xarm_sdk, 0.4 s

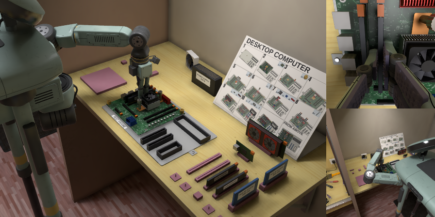R 613 95 901, 0 0 -100, -1 -100 0, 6. Base. Camera -71 -976 1761, 48 65 -60, 80 -59 0
arm.set_servo_cartesian([613.4, 94.6, 900.6, -179.9, -0.3, -0.3])
arm.set_gripper_position(41)
base.move(0.0, 0.0, 0.0)

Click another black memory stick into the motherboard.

arm.set_servo_cartesian([613.4, 94.7, 899.6, -180.0, -0.3, -0.3])
arm.set_gripper_position(148)
base.move(0.1, 0.0, 0.0)
